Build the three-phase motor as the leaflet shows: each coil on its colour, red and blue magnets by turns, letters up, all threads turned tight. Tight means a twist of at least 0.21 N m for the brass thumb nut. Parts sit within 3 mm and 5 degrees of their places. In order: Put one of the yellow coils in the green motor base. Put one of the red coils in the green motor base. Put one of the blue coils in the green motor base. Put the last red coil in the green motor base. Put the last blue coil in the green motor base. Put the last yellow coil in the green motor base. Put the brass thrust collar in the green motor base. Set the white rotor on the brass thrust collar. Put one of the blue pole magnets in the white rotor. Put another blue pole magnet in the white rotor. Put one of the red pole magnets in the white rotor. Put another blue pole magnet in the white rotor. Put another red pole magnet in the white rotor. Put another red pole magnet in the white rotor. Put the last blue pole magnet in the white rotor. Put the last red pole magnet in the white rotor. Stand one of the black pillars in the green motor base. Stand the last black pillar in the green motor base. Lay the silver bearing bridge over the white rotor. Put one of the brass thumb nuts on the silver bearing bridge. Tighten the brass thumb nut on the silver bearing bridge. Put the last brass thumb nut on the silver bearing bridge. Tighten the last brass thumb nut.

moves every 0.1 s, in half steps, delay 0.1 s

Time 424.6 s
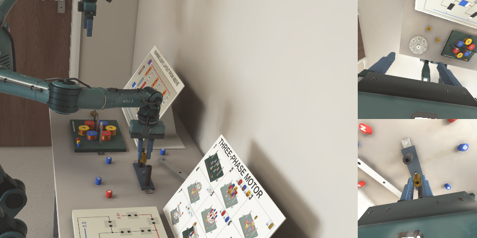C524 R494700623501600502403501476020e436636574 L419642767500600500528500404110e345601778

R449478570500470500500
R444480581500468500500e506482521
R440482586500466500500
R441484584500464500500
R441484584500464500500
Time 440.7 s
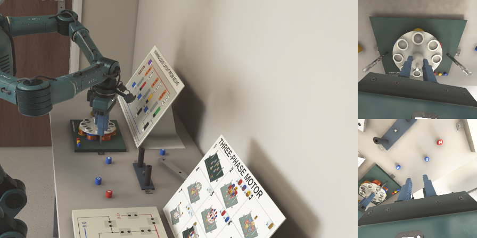C524 R460681616500600502485502401030e422630551 L447706686500600501508501400026e402629742

hold
hold
hold
R500494500 L500496500
R500482500500496500500 L500486500
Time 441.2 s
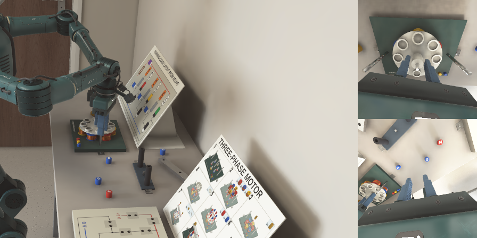C524 R460681616500600502485502401030e422630551 L447706686500600501508501400036e402629742

R503476505500494500500 L500466500
R504484516500492500500 L500442500
R507502531500488500500 L498430506
R511526553500484500500 L494434519
R516546572500480500506 L486448540e475466534
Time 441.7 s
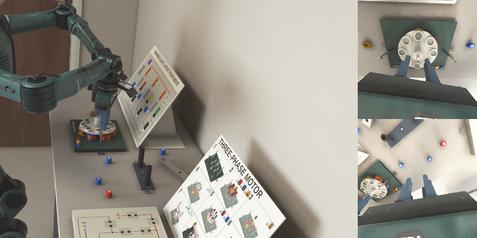C524 R462680623500600502494502400030e426630556 L446692688500600501508501400036e399622745

R517558582500476500500 L476464566e462474555
R516566578500474500500 L468476586e448484574
R512582558500474500500 L465480596e441490576
R507590533501476498500 L464480598e436492574
R502584513502478499500 L463482595e433496569
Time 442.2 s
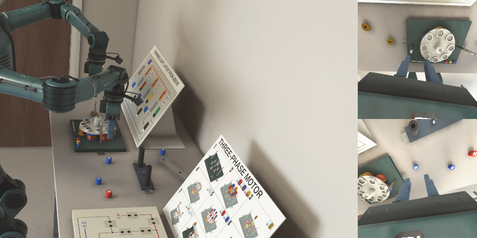C524 R465699640499600501517501401036e435637571 L437684710501600500508500400036e385618763

R499568502502482499500 L463482595e431498563
R501546498500490500500 L464482598e428502558
R501526498500496500500 L464480598e425506553
R500512500 L465480596e425506546
R498504499 L464482590e430508539
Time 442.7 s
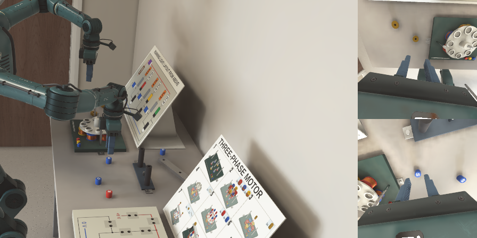C524 R465711640500600502525502403036e435642572 L427679736500600500508500400036e365618778

L470486579e441510530
L477492562e454510521
L485502542
L491512524
L497520511
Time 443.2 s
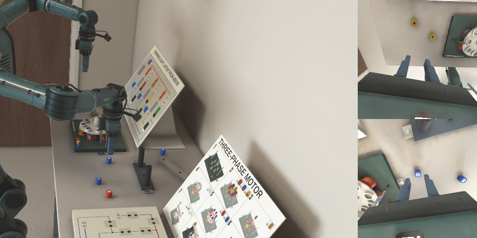C524 R465711640500600502525502403036e435641571 L421678750500600500508500400036e354621783

L499518502
L501510498
hold
L500500500
hold
R500504500
R502514499
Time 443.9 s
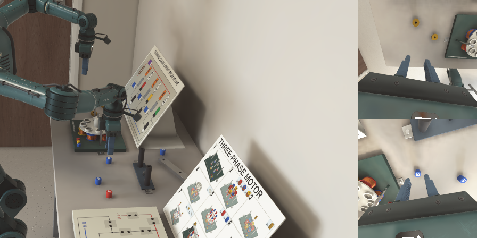C524 R465710640500600502525502403036e435641571 L421681751500600500508500400036e354622784

R502524499
R501534498
R500538500
R500532500
R500520500
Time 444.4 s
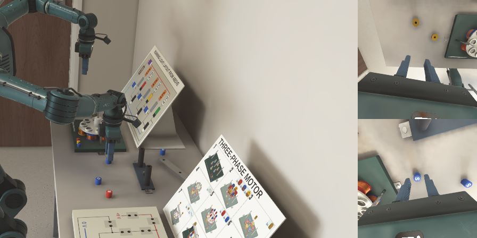C524 R466718640500600502525502403036e435645572 L421681751500600500508500400036e354622784

hold
hold
R500500500500498500464
hold
R500500500500500500500
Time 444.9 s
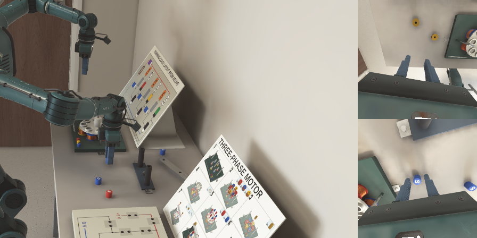C524 R466720640500600502526502404036e435646572 L421681751500600500508500400036e354622784

hold
hold
hold
hold
hold
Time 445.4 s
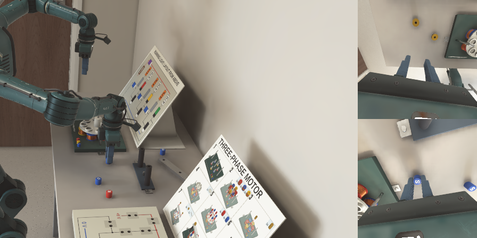C524 R466720640500600502526502403019e435646572 L421681751500600500508500400036e354622784

hold
hold
R500486500
R500468500
R497446503e500470494
R491436510
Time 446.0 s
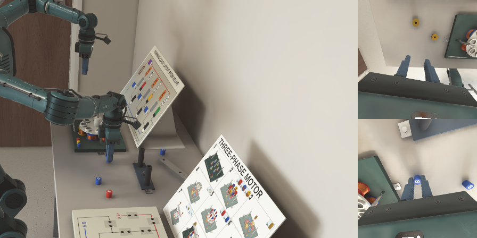C524 R465715640500600502526502403018e435643572 L421681751500600500508500400036e354622784

R472446525
R450464541
R434478559
R425486569
R426488578500500500500e520492558
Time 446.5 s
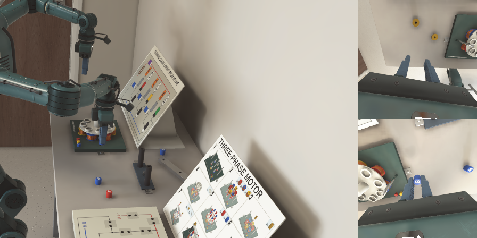C524 R453704650500600502526502403018e437639578 L421681751500600500508500400036e354622784

R434488587e519490575
R448486595e518490591
R463486602
R477486604
R484490602
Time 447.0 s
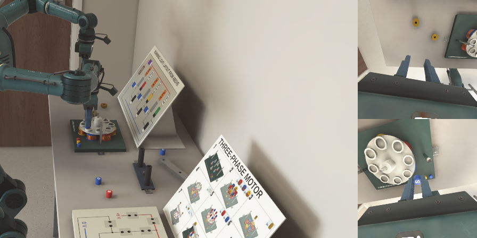C524 R439701674499600501526502403018e441637602 L421681751500600501508501400036e354622784

R490490589
R492492573
R496506547
R498520527501500498500
R501526511
